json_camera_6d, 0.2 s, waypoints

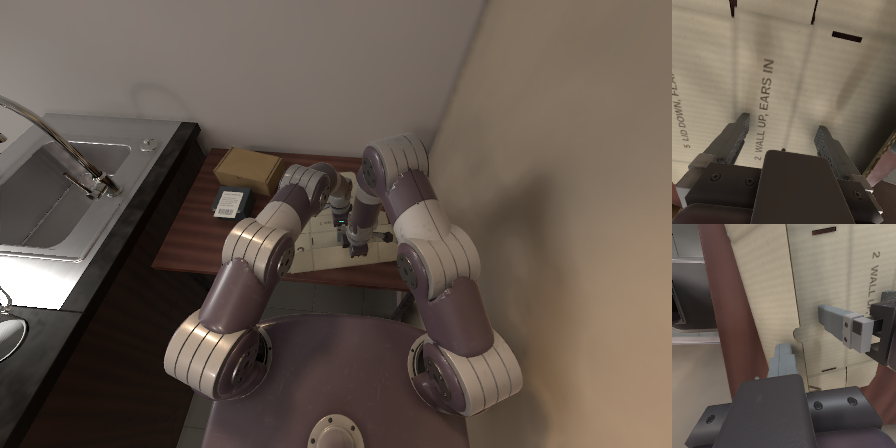R 60 91 888, -4 44 89, -13 -89 44, 0. L 11 10 981, 0 54 84, 13 83 -54, 94. Base. Head 3 57. Camera 1623, 0 -54 -84
{"right": {"position": [0.060, 0.091, 0.888], "rotation": [-0.991, 0.096, -0.094, -0.128, -0.891, 0.436], "gripper": 0.000}, "left": {"position": [0.011, 0.010, 0.981], "rotation": [0.992, -0.107, 0.070, 0.127, 0.833, -0.539], "gripper": 0.094}, "base": [0.000, 0.000, 0.000], "head": [0.052, 0.995]}

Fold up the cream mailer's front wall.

{"right": {"position": [0.059, 0.095, 0.911], "rotation": [-0.991, 0.094, -0.096, -0.126, -0.893, 0.432], "gripper": 0.000}, "left": {"position": [0.011, 0.019, 0.988], "rotation": [0.993, -0.100, 0.065, 0.119, 0.833, -0.540], "gripper": 0.094}, "base": [0.000, 0.000, 0.000], "head": [0.052, 0.995]}
